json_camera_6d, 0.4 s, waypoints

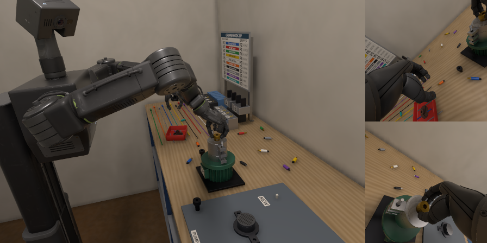R 133 53 943, 9 92 37, 98 -2 -18, 24, tips 11 21 104, 21 58 105, 5 57 104, -8 35 49, -18 34 44. L -39 -68 1160, 9 92 37, -97 17 -17, 32, tips 12 -17 104, 20 -61 105, 5 -62 105, -8 -34 56, -18 -33 50. Base. Camera 604, -9 -92 -37
{"right": {"position": [0.133, 0.053, 0.943], "rotation": [0.158, -0.382, 0.911, 0.984, -0.021, -0.179], "gripper": 0.024, "thumb": [0.011, 0.021, 0.104], "index": [0.021, 0.058, 0.105], "middle": [0.005, 0.057, 0.104], "ring": [-0.008, 0.035, 0.049], "little": [-0.018, 0.034, 0.044]}, "left": {"position": [-0.039, -0.068, 1.160], "rotation": [0.220, 0.342, -0.913, -0.971, 0.166, -0.172], "gripper": 0.032, "thumb": [0.012, -0.017, 0.104], "index": [0.020, -0.061, 0.105], "middle": [0.005, -0.062, 0.105], "ring": [-0.008, -0.034, 0.056], "little": [-0.018, -0.033, 0.050]}, "base": [0.000, 0.000, 0.000]}

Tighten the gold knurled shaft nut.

{"right": {"position": [0.133, 0.054, 0.942], "rotation": [-0.743, -0.185, 0.643, 0.664, -0.327, 0.673], "gripper": 0.037, "thumb": [0.013, 0.013, 0.104], "index": [0.021, 0.063, 0.105], "middle": [0.005, 0.064, 0.105], "ring": [-0.008, 0.035, 0.051], "little": [-0.018, 0.034, 0.045]}, "left": {"position": [-0.038, -0.068, 1.159], "rotation": [0.220, 0.343, -0.913, -0.971, 0.166, -0.172], "gripper": 0.032, "thumb": [0.013, -0.017, 0.104], "index": [0.020, -0.061, 0.105], "middle": [0.005, -0.062, 0.105], "ring": [-0.008, -0.034, 0.056], "little": [-0.018, -0.033, 0.049]}, "base": [0.000, 0.000, 0.000]}
